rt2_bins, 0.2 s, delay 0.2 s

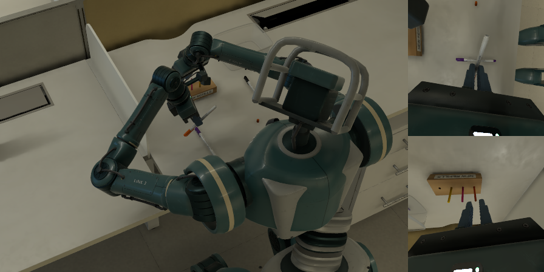R 610 10 94, 38 9 -92, -23 97 0, 16. L 414 63 112, -9 -40 -91, -98 18 1, 8. Base. Camera -682 635 1466, 58 -31 -76, -47 -88 0

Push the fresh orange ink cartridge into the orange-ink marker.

0 128 128 127 128 128 128 218 128 128 128 128 128 128 255 128 128 128
